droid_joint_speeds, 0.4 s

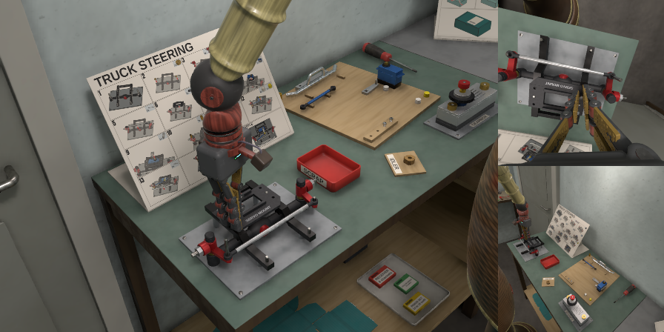R joints -47 33 37 79 0 31 28, 435 441 958, 0 0 -100, -33 94 0, 8. Torso joints 415. Base. Camera -200 773 1621, 68 -40 -61, -55 -83 -7

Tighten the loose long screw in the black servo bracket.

[0.00, 0.02, -0.01, -0.02, 0.01, 0.02, 1.34, 0.90, 0.000, 0.000, 0.000, 0.000]
